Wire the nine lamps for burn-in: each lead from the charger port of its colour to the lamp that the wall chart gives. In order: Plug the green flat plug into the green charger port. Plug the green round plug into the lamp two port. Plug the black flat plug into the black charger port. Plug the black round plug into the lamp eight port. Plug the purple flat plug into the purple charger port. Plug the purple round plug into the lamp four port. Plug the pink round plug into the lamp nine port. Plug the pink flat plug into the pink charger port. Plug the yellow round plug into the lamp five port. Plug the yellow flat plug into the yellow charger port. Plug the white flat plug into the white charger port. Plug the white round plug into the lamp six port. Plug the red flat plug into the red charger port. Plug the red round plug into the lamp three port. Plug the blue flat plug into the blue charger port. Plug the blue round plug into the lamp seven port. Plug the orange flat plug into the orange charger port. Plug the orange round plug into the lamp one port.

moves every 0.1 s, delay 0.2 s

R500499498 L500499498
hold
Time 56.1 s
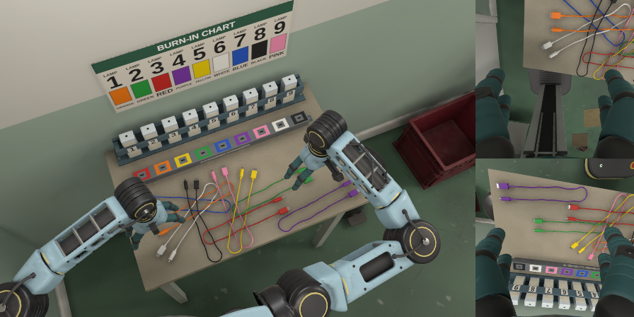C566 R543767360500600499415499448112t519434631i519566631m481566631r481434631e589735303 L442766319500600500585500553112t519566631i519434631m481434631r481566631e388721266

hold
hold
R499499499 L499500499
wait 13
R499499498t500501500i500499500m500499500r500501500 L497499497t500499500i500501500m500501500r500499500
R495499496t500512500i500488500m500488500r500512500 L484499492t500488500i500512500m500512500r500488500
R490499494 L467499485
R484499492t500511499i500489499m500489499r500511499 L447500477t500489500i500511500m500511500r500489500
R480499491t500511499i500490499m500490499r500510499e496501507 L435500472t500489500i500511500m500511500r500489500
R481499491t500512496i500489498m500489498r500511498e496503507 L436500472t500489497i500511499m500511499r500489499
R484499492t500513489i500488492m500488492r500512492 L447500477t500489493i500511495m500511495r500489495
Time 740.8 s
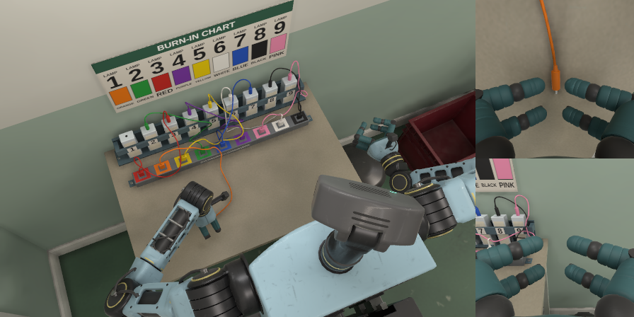C566 R589788408462509592593500538022t519481609i519520609m481519609r481481609e655723344 L468825341500600500553500415017t519517608i519483608m481484608r481516608e433762272

L508522504i500499502m500498502
L504518501501499500500
L501513500
L500508499
hold
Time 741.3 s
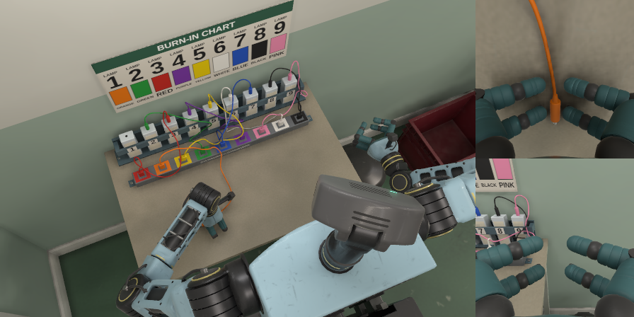C566 R589788408462509592593500538022t519481609i519520609m481519609r481481609e655723344 L471834343500600500555500417016t519516609i519484609m481484609r481516609e438767275

L500506499t500501501
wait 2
Lt500496501i500504501m500504501r500496501
hold
Lt500496501i500504501m500504501
Lt500496501i500504501m500504501r500496501
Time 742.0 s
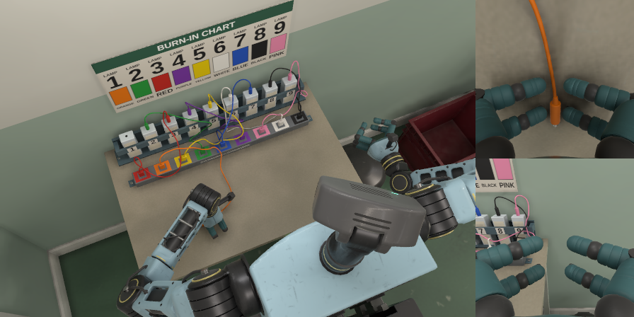C566 R590788408462509592593500538022t519481609i519520609m481519609r481481609e655723344 L471834343500600501556500417015t519515608i519484608m481484608r481516608e438767275

Lt500496501i500504501m500499501r500501501
Lt500496501i500504501
Lt500496501i500504501
Lt500496502i500504502
hold
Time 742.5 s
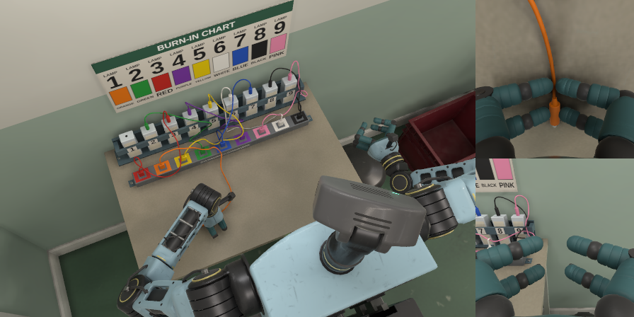C566 R590788408462509592593500538022t519481609i519520609m481519609r481481609e655723344 L472834343500600501556500417001t519508608i519491608m481488607r481512607e438768275

Lt500501501i500500501
Lt500498499i500503498m500504499r500496499
Lt500496497i500507496m500507497r500493497
Lt500495497i500508495m500508496r500492496
hold
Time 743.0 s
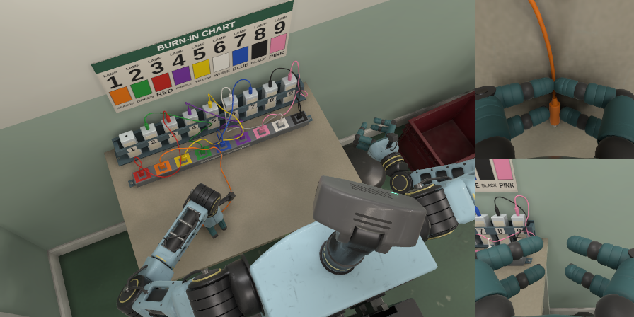C566 R590788408462509592593500538022t519481609i519520609m481519609r481481609e655723344 L472834343500600501556501417000t519506608i519492608m481487608r481513608e438768275

L499502498
L499498498
L499492498
L499484498
L500482498m500507496
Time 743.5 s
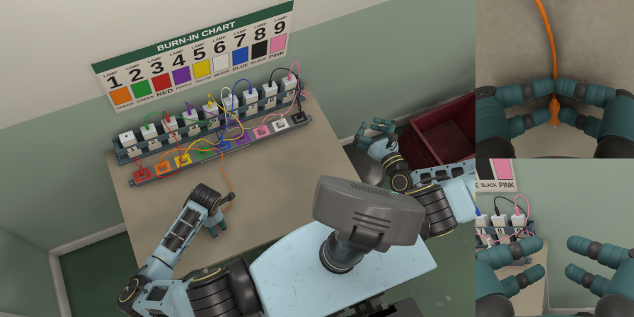C566 R590788408462509592593500538022t519481609i519520609m481519609r481481609e655723344 L472834343500600500556500417000t519506608i519493608m481489607r481511607e438768275

hold
L500494499
Lr500493496
hold
hold
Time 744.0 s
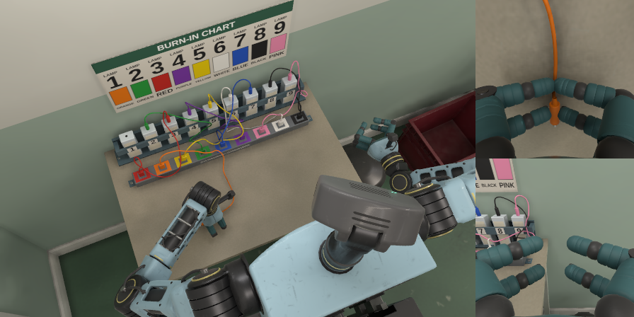C566 R589788408462509592593500538022t519481609i519520609m481519609r481481609e655723344 L472829343500600500556500417000t519506608i519493608m481489608r481511608e437766275

L499490500
L499479500
L495460504503497497500
L491445507506493494500i500508495
L483434514512488490500
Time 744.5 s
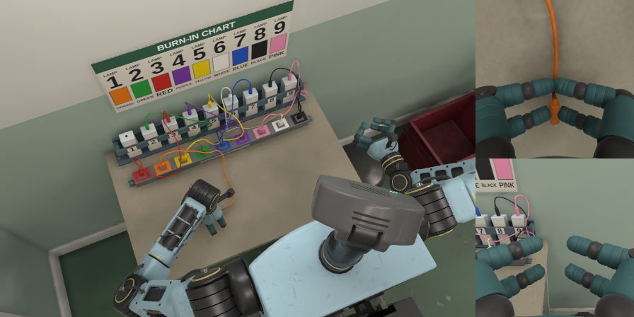C566 R589788408462509592593500538022t519481609i519520609m481519609r481481609e655723344 L471825343500600501556500417000t519506608i519493608m481489608r481511608e436766275

L477430519517484486500
L470433526522481484500e477470474
L465437531526479484500
L461443536529478485500
L458448539530477486500
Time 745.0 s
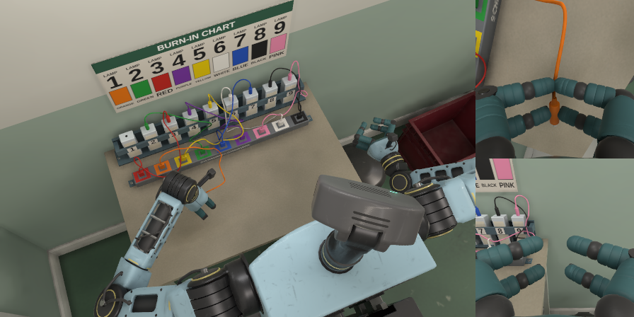C566 R589788408462509592593500538022t519481609i519520609m481519609r481481609e655723344 L464799351514596523571506430000t519506608i519493608m481489608r481511608e429758269

L455453541532476487500
L452457542533476488500
L449462543534475490500
L447466544534475491500
L445472545535474492500
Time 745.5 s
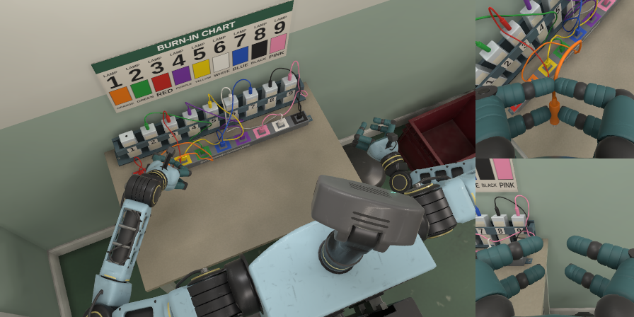C566 R589788408462509592593500538022t519481609i519520609m481519609r481481609e655723344 L446779368516575565591514461000t519506608i519493608m481489608r481511608e425750259

L443477545535473493500
L442485544536472494500
L442495543535471495500
L445510541534472496500
L451525539531473497500
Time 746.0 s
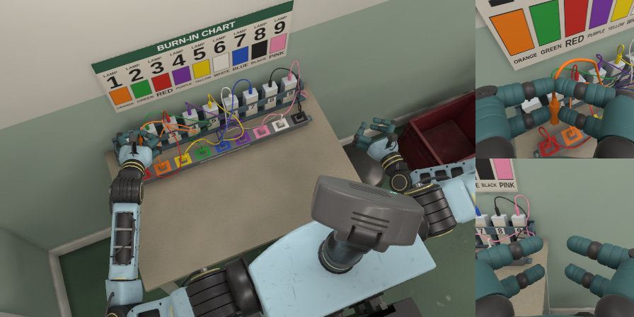C566 R589788408462509592593500538022t519481609i519520609m481519609r481481609e655723344 L423768388493535593599511503000t519506608i519493609m481489608r481511608e433762261

L464538532525478498500
L476545525517483499500
L488542516510490500500
L494533509
L498520503
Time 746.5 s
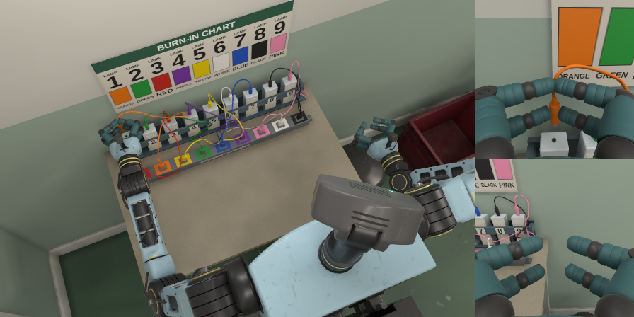C566 R589788408462509592593500538022t519481609i519520609m481519609r481481609e655723344 L405778402465501594594500535000t519506608i519493609m481489608r481511608e453778279

hold
hold
hold
hold
hold
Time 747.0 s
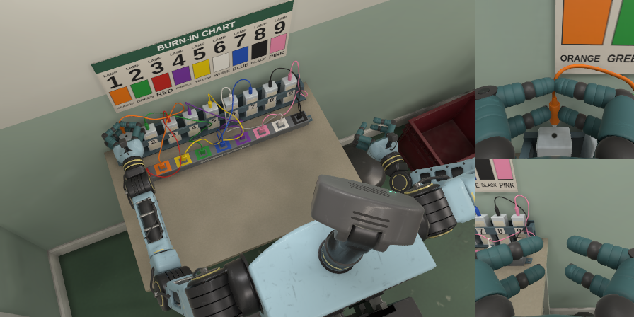C566 R589788408462509592593500538022t519481609i519520609m481519609r481481609e655723344 L404785404462499593593500538000t519506608i519493609m481489608r481511608e456778283

L499503501493500498500
L498507503486500496500
L498510503482500494500
L499512503483500494500
L500510501
L499507500494500498500
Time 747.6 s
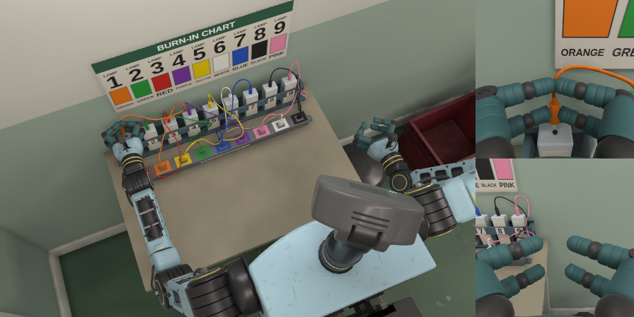C566 R589788408462509592593500538022t519481609i519520609m481519609r481481609e655723344 L403787405462511592593501538000t519506608i519493609m481489608r481511608e456778285

hold
L499503499
L500502500
hold
L499500501
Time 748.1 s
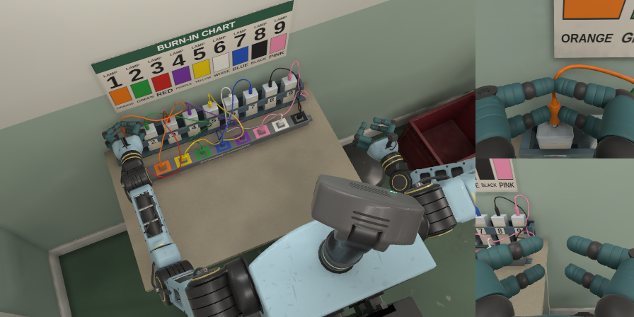C566 R589788408462509592593500538022t519481609i519520609m481519609r481481609e655723344 L403790406463521590593501538000t519506608i519493609m481489608r481511608e456778286

L499501501
L499501501501500500500
L499501500503500501500
L500501498506500502500
L500501496510500504500
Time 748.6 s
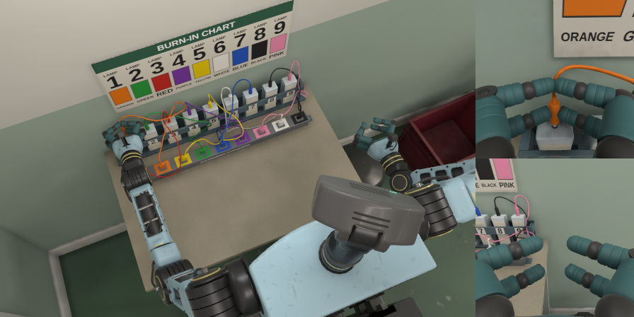C566 R590788408462509592593500538022t519481609i519520609m481519609r481481609e655723344 L403791406463521590593502538000t519506608i519493609m481489608r481511608e456777287

L501501494514500506500
L502501493515500506500
L501502494512500505500
hold
L500502498
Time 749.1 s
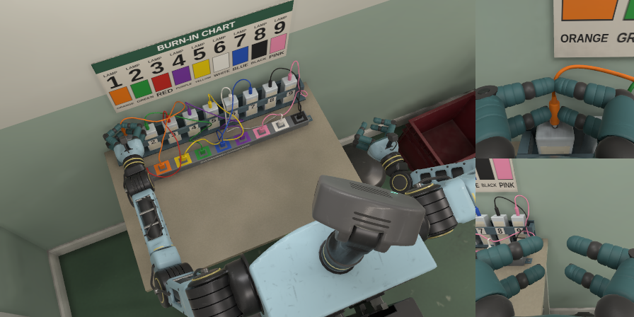C566 R590788408462509592593500538022t519481609i519520609m481519609r481481609e655723344 L404790405462507592593502538000t519506608i519493609m481489608r481511608e455778285

hold
hold
hold
L499503499t500493495i500511491m500511493r500490493
L499504499t500492493i500512489m500512491r500488491
L499506499i500513489
